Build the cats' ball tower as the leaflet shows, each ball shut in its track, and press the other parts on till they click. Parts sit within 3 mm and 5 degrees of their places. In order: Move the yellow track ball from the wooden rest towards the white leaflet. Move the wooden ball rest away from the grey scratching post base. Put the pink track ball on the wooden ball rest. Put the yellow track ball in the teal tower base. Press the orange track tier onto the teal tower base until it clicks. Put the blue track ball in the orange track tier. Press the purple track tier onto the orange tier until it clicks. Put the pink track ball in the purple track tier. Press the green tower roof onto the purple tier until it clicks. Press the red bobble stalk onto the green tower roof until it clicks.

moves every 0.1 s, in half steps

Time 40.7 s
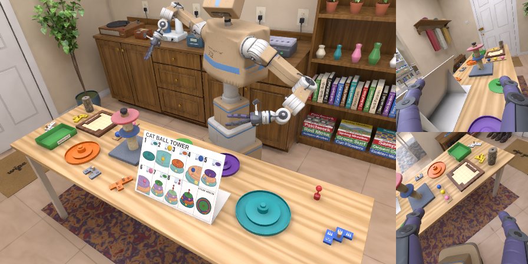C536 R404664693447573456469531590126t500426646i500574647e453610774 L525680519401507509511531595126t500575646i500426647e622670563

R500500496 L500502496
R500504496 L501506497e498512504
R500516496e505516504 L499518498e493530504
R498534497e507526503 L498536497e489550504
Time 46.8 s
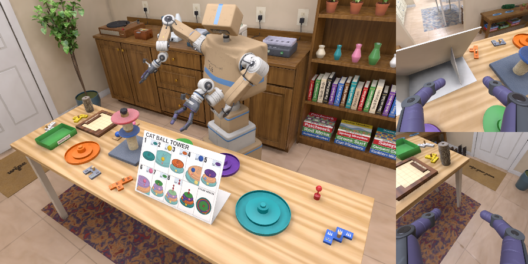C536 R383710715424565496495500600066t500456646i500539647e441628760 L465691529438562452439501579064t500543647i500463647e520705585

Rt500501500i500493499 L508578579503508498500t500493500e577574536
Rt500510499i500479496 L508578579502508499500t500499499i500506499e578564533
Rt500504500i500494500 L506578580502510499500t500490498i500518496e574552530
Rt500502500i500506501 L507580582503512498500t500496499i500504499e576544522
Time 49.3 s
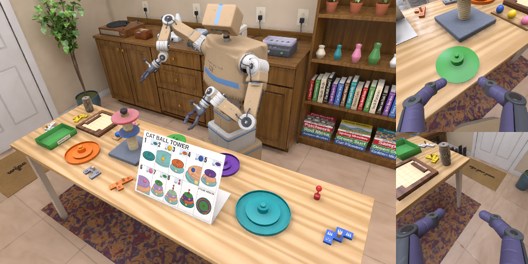C536 R383710715424565496495500600059t500462646i500538646e441628759 L469732591432567470460500592054t500536646i500465647e554717566

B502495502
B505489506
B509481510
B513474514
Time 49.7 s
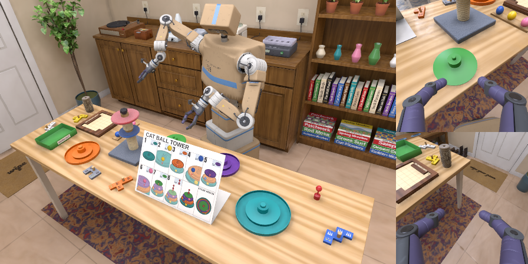C536 R377709715424565495493500600059t500462646i500538646e435628761 L465732592432567469458500591054t500536646i500465647e551717569

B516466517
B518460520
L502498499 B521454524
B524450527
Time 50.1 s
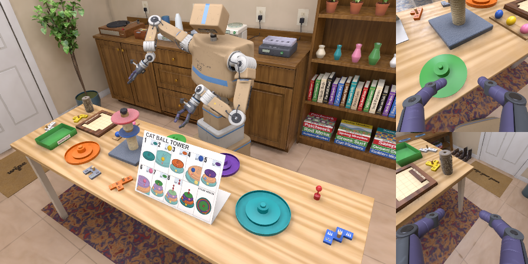C536 R357710714425565490487500599059t500462646i500538646e415628764 L453732598435567465453500588054t500536646i500465647e541717579

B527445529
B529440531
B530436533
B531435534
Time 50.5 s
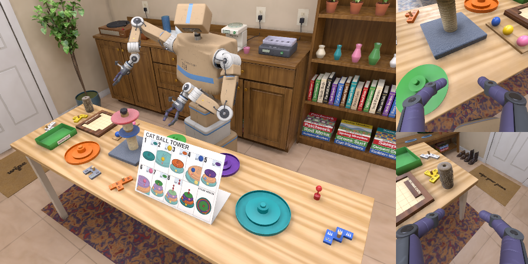C536 R330710712426565483478500598059t500462646i500538646e384629767 L436732604438567459445500583054t500536646i500465647e525717593

B533432536
B533432535
B533432535
B532434534
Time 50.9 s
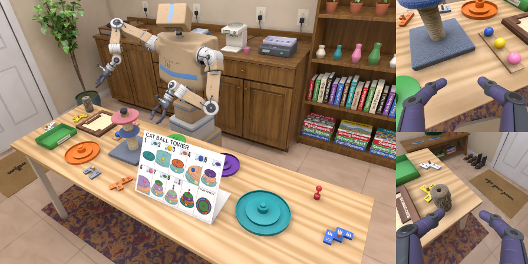C536 R299710707428565475468501595059t500462646i500538646e347628766 L415731611443567453436501577054t500536646i500465647e506717608

B531437532
B531438531
B528443529
B526446528
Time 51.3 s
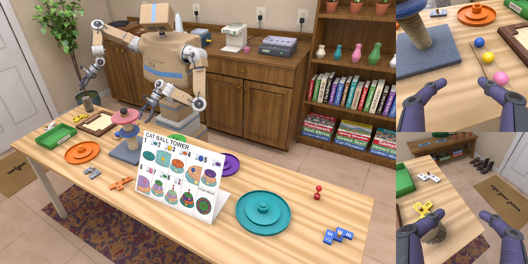C536 R272710700431565469460500591059t500462646i500538646e314627760 L397731614447567448430500571054t500536646i500465647e488717619

B523452526
B522457524
B519463521
B514469516
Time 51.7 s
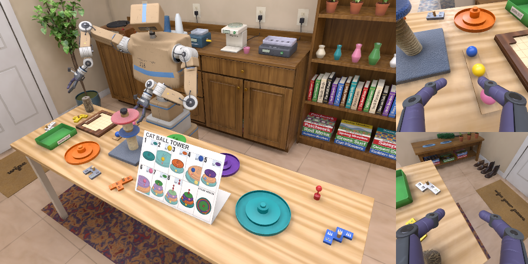C536 R255709692433565465454500589059t500462646i500538646e290628756 L384731614451567445426500567054t500536646i500465647e472717626

B510477512
B506485508
B502493503
hold
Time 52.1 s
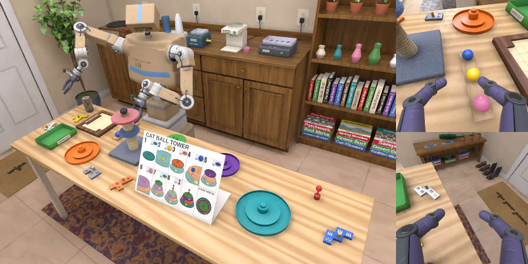C536 R250709690433565464452500588059t500462646i500538646e282628754 L380731615452567444424500565054t500536646i500465647e467717629

hold
hold
hold
L485506511e487478467
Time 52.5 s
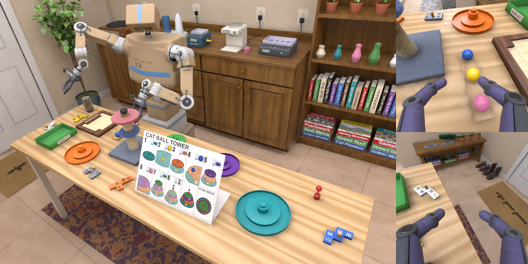C536 R250709690433565464452500588059t500462646i500538646e282629755 L380731615451567444424500565054t500536646i500465647e466717629

L470512523e470450434
L463536511e462428419
L463556493e466436437
L470560479e476458462
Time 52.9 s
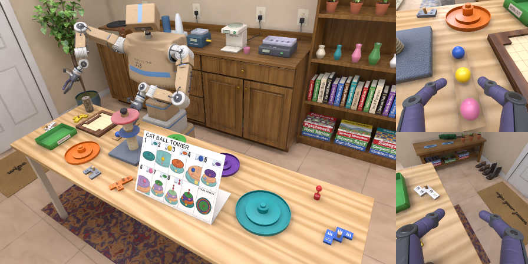C536 R250709690433565464452500588059t500462646i500538646e282629754 L374737617452566443424501565054t500536646i500465647e459705616

L478550478t500495500i500505500e486480483
L484538481
L489528485t500495500i500505500
L493516489t500495500i500506500
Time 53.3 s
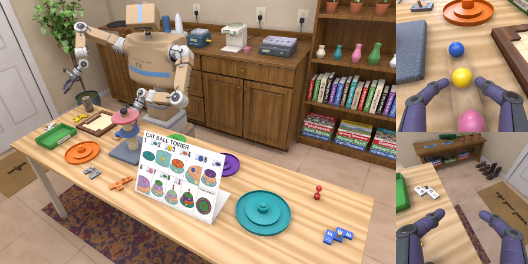C536 R250709690433565464452500588059t500462646i500538646e282629755 L370746613452567443424500565044t500531646i500470647e457704614

L497508494t500495500i500506500
Lt500495500i500506500
Lt500495500i500506500
Lt500495500i500506500
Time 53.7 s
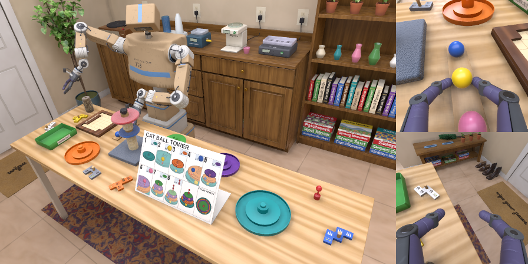C536 R250709690433565464452500588059t500462646i500538646e282629755 L370746613452567444424500565033t500525646i500476647e458704614

Lt500495500i500501500
L496504496t500494498i500510497
L494504497t500483494i500526489
Lt500473487i500540478
